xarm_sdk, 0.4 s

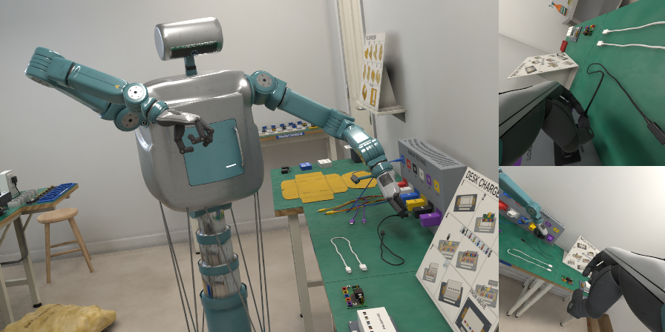R 424 -150 1171, 18 19 -97, 68 68 26, 18, tips 17 24 106, 17 70 108, 7 44 74. L 560 396 869, 20 33 -92, -87 49 -2, 5, tips 19 -33 106, 18 -60 108, 6 -46 62. Base. Camera 1900 -671 1424, -90 40 -20, 43 89 -15
right.set_servo_cartesian([424.3, -150.2, 1171.3, 164.8, -0.1, 135.0])
right.set_gripper_position(157)
right.move_thumb(16.7, 23.9, 105.9)
right.move_index(16.9, 69.6, 107.6)
right.move_middle(6.6, 43.7, 73.9)
left.set_servo_cartesian([560.2, 396.1, 869.5, -179.0, 22.8, -118.7])
left.set_gripper_position(41)
left.move_thumb(18.6, -33.0, 106.3)
left.move_index(18.5, -59.6, 108.0)
left.move_middle(6.2, -45.6, 62.0)
base.move(0.0, 0.0, 0.0)

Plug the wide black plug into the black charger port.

right.set_servo_cartesian([424.3, -150.5, 1171.4, 164.8, -0.1, 135.0])
right.set_gripper_position(162)
right.move_thumb(16.5, 23.7, 106.2)
right.move_index(16.7, 69.7, 107.6)
right.move_middle(6.6, 43.7, 74.0)
left.set_servo_cartesian([561.3, 398.6, 869.6, -179.0, 21.2, -118.7])
left.set_gripper_position(0)
left.move_thumb(19.1, -42.0, 101.5)
left.move_index(19.5, -51.3, 103.1)
left.move_middle(6.2, -45.6, 61.9)
base.move(-0.1, 0.2, 0.0)
